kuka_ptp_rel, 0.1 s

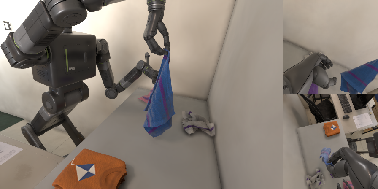R joints 125 4 -91 58 -73 106 9, 536 7 1236, 55 38 -75, -44 -62 -64, 0, tips 15 43 122, 21 57 125, 4 56 124, -12 52 122, -27 54 109. L joints 9 13 22 129 55 -72 52, 458 229 1021, 40 -86 -31, -91 -42 0, 37, tips 15 -21 125, 21 -73 125, 4 -73 126, -13 -73 122, -27 -75 109. Torso joints 289. Base. Camera 715 -563 1304, -38 83 -40, 89 45 9

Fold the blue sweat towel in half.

R: GRIP(0.1)
L: GRIP(36.6)
